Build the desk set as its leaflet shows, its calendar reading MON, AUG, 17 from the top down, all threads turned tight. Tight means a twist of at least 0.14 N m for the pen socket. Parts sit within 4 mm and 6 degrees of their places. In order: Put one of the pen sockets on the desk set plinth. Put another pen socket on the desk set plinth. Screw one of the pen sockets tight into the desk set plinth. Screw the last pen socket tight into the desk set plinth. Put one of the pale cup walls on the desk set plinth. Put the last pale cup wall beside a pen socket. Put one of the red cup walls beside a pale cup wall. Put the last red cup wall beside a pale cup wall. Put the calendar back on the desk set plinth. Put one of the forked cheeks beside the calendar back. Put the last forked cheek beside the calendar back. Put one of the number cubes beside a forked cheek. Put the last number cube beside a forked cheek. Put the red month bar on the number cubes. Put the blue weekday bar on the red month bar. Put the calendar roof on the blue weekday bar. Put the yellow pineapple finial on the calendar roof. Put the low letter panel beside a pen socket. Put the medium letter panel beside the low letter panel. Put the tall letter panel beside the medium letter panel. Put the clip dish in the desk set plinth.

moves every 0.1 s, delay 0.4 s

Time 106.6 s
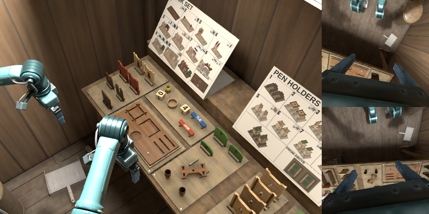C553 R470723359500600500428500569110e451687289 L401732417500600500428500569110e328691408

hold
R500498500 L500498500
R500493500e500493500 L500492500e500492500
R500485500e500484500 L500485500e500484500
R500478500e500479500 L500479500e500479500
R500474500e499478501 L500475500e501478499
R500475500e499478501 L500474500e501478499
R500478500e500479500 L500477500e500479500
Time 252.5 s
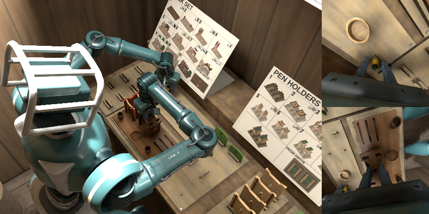C553 R487772441499600500420500441022e533723382 L507793497505599511408500540036e433714489

R499506500494499496500
R500508500495500496500
R500508500498500497500
R500508500
R500507500
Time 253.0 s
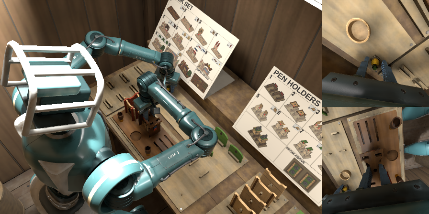C553 R486772441501600497420499440022e531722384 L507793497505599511408500540036e434714489

R500505500
hold
hold
R500503500500500500511 L501500500500501500464
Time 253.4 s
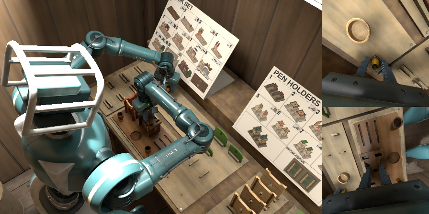C553 R486776441505600494420500440022e530723386 L507793497505599511408500540036e434714489

hold
R500502500 L500500500
hold
R501500500
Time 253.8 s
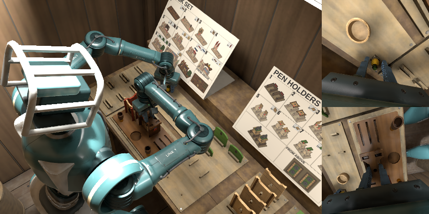C553 R486776441505600493420500440023e530723386 L507793497505599511409500540030e434714489

R504491499
R510482496 L500499500
R525484489500500501500 L500490499
R540492482501500501500 L498481495
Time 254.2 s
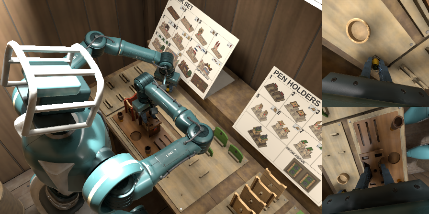C553 R486776441505600494420500440033e530724386 L507793497505599511409500541020e433714489

R547498479501500502500 L494475483500503500500
R547501479501501502500 L489472470500507500500
R547503479502501501500e518498459 L485473462500510500500e489475504
R547505479502500501500 L484475459500512500500e489478503
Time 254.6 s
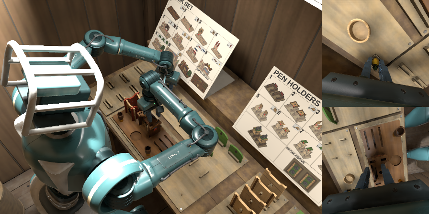C553 R494771438504600494420500440033e534721382 L507790496505599511409500541020e433713489

R547506479502500501500 L484477458500514501500e490482502
R546508480502500502500 L484478457500515501500
R546511480 L483480456499515501500
R544513481501501501500 L483482455499515501500
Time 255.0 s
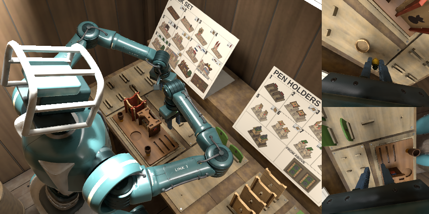C553 R517772427502600497420500440033e544721360 L501777481507599511415500553020e427702492

R538515484 L483484456500514500500
R530516487501500500500 L484486457500512500500
R520517491 L486492462499509501500
R512516495 L488498469499507501500e508493494
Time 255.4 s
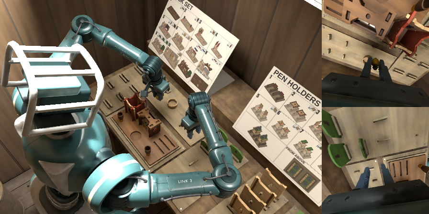C553 R537776419499600499420499441033e547722345 L494769462509599509429500570020e425696491

R505510498 L491506478
L495510486
R500500500 L498508493500500500500
L499503498
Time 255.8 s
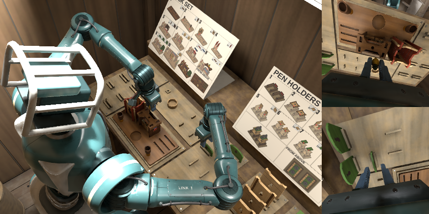C553 R546783415499600500420499441033e547725340 L488765446510599508440500580020e428693489

hold
hold
R500507501 L501503500
R499513502 L501506500499501501500
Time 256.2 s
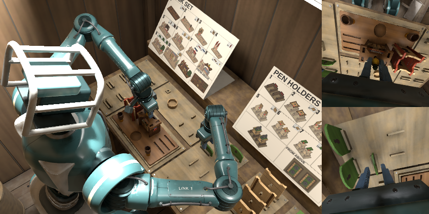C553 R547784415499600500420499441033e547725340 L487768442510599508441500580020e430693488

R499516502 L501507500
R500514501 L500507500
R500509500 L500507500
L500507500
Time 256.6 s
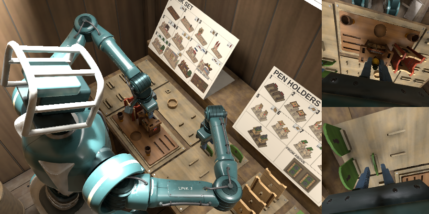C553 R546787415499600500420499441033e547727340 L487769442509599507441500581020e430694488

hold
hold
R500501500
hold
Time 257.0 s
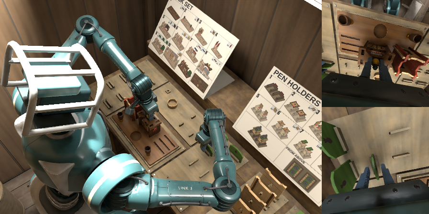C553 R547791415499600500419499441033e546728340 L487772442509599507441500581020e430696488

hold
hold
R500500500501500500468 L500503500500500500514
hold
R500500500500500500500
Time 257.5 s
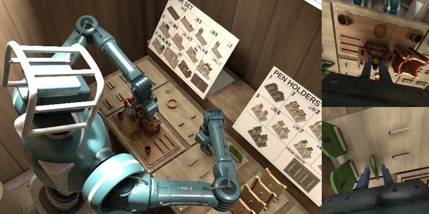C553 R546791415499600500420499441033e546728340 L487772442509599507441500581020e431696488

hold
hold
hold
R501495500 L499495500
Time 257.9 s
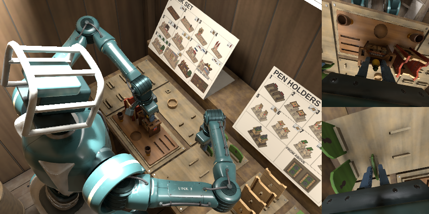C553 R546791415499600501420500441009e546728340 L487772442509599507441500581034e431696488

R501487500e502490500 L499487500
R500485500e502489500 L498481499
Re501495500 L498480498
R500498500 L499485499
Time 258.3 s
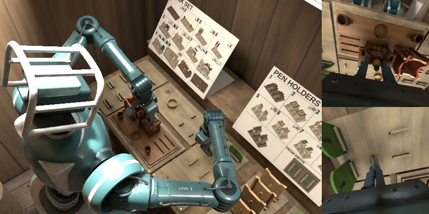C553 R547790415499600500420500441005e546728340 L487772442509599507441500581034e430696489

L500493500
hold
hold
hold
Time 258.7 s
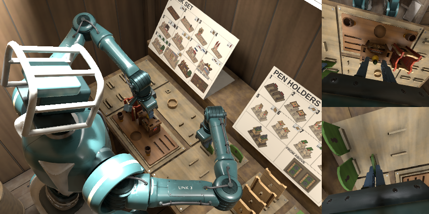C553 R546786415499600501420500441005e547725340 L486765441509599507441500581034e429693488

R488494500 L507492509500500501528
R475488501 L516487520499500501500
R462487501 L524494531498499502500
R453491501 L530508539498500502500
R449494501 L532519541498500503500e512515498
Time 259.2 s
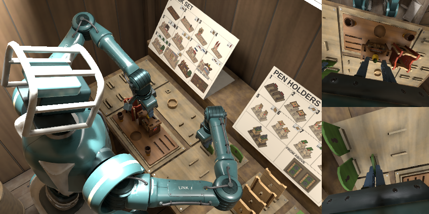C553 R547786415499600501420500441005e547725340 L486764442509599507441500581034e428692488

R449497501 L530526540498500503500
R449499501 L528531537499500503500
R450501501 L526536534499500503500
R456503501 L521538526499500502500
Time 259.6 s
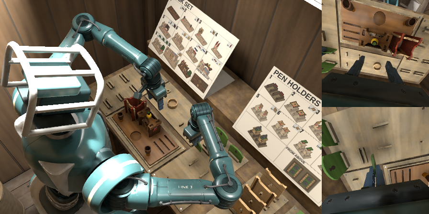C553 R529781415500600501419500441005e547725343 L497763456506600504441500581062e430696489

R463506501 L516537519499500501500
R473508501 L510531511
R482509500 L505524505
R490506500500501501500 L502514502
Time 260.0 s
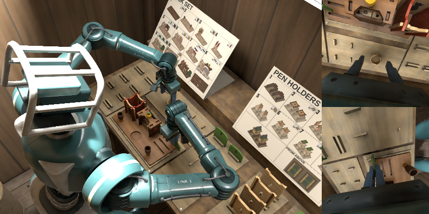C553 R510781416500600501419500441005e546727350 L508774470501600501441499581062e436704487

hold
R500500500500500500500 L500500500500500500500
hold
hold
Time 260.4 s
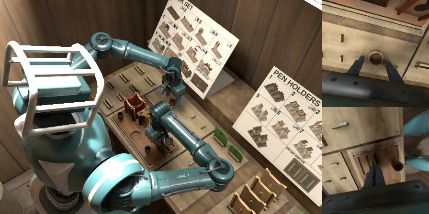C553 R497784416499600500419500441005e544730356 L512788475500600500441500581062e441713484

R501503500
R501506500500499499500
R500508500
R500508500
R500508500
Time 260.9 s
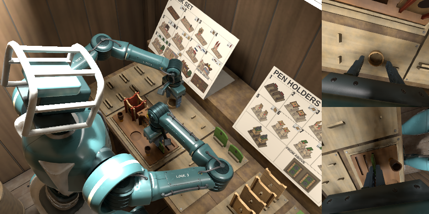C553 R496785416499600500419499441005e543731357 L513789476500600500441500581062e441714484

R500507500
R500504500
hold
R500501500
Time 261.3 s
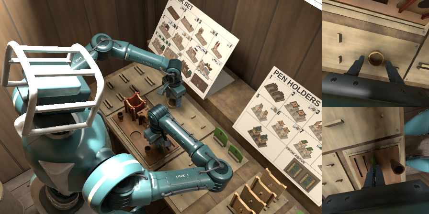C553 R496788416500600500420500441005e543732357 L513789476500600500441500581062e441713484

hold
R500501500499500500515
hold
hold
hold
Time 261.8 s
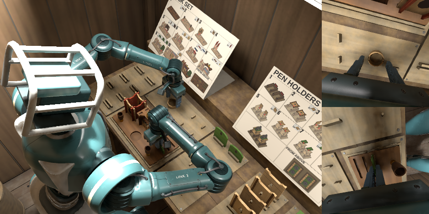C553 R496789416500600501420500441005e543733357 L513789476500600500441500581062e441713484

R500498500
R500488500
R503477500
R519476498
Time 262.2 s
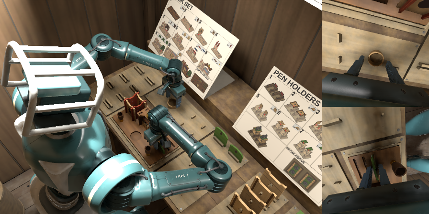C553 R496789416500600500420499441020e543733357 L513789476500600500441500581062e441714484

R536481496
R548487494
R552491494e507487469
R553494494e505488472
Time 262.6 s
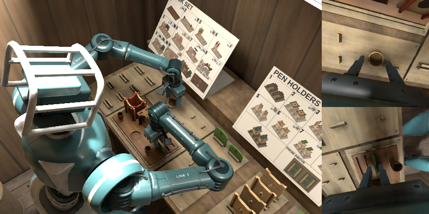C553 R498783416500600500420500440020e543730357 L513789476500600500441500581062e441714484

R554495495
R554496495
R554497494
R554497494
